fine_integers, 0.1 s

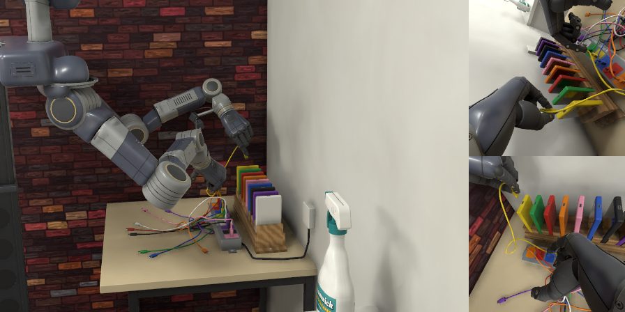R 502 49 141, -11 69 -71, 93 -17 -31, 50, tips 15 2 125, 15 91 126, 6 43 74, -10 40 66, -21 39 60. L 665 131 209, 47 -4 -88, 10 99 1, 0, tips 14 -40 124, 16 -56 126, 7 -45 62, -11 -42 56, -22 -42 51. Base. Camera -71 -1752 739, 34 91 -26, 94 -35 -1
50179,4926,14139,-19436,-14247,-4540,5034,1499,203,12456,1495,9127,12560,642,4346,7418,-983,4031,6620,-2136,3881,5965,66543,13079,20923,1428,26471,-177,0,1434,-3961,12450,1598,-5568,12601,669,-4494,6244,-1054,-4241,5587,-2188,-4162,5078,0,0,0

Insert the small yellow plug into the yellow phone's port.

50210,4849,14117,-19486,-14216,-4479,5012,1481,208,12459,1499,9122,12563,643,4348,7429,-987,4046,6625,-2129,3935,5944,66788,12937,20002,1419,26411,-154,24,1577,-5313,11968,1798,-4257,12120,666,-4435,6297,-1024,-4229,5595,-2143,-4159,5074,8,12,3
